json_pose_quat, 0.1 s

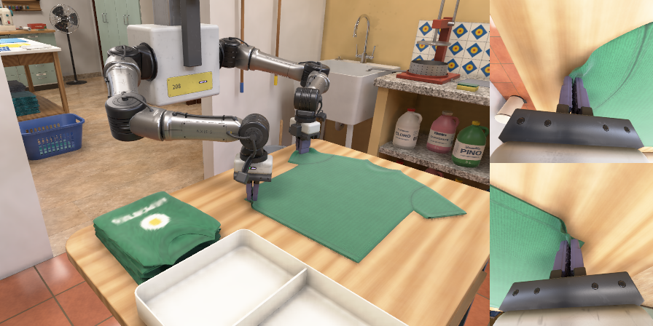R 634 -211 18, 0 0 -100, -77 -64 0, 4. L 538 128 21, 0 0 -100, 98 -18 0, 4. Base. Camera 1205 -800 482, -65 64 -42, 69 72 1
{"right": {"position": [0.634, -0.211, 0.018], "rotation": [0.002, 0.906, -0.422, 0.000], "gripper": 0.004}, "left": {"position": [0.538, 0.128, 0.021], "rotation": [0.001, -0.767, -0.641, 0.000], "gripper": 0.004}, "base": [0.000, 0.000, 0.000]}

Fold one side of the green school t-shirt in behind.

{"right": {"position": [0.622, -0.210, 0.023], "rotation": [-0.002, 0.905, -0.425, -0.001], "gripper": 0.006}, "left": {"position": [0.526, 0.128, 0.028], "rotation": [0.002, -0.767, -0.641, 0.000], "gripper": 0.006}}
